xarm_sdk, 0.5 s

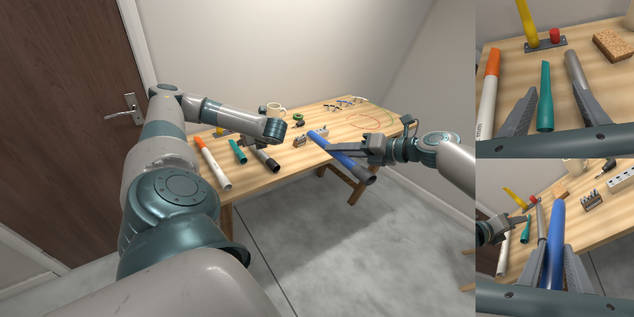R 615 401 988, -20 83 -52, 75 -21 -63, 31. L 429 675 909, 6 76 -65, 100 -7 0, 62. Camera 93 80 1394, 34 68 -65, 90 -44 0
right.set_servo_cartesian([615.4, 400.9, 987.8, -129.5, -35.6, 38.9])
right.set_gripper_position(207)
left.set_servo_cartesian([428.8, 675.3, 909.4, 179.6, -49.7, 86.4])
left.set_gripper_position(411)

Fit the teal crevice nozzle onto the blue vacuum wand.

right.set_servo_cartesian([615.5, 400.9, 987.7, -129.5, -35.5, 38.9])
right.set_gripper_position(2)
left.set_servo_cartesian([396.3, 652.2, 909.8, 179.9, -48.2, 83.8])
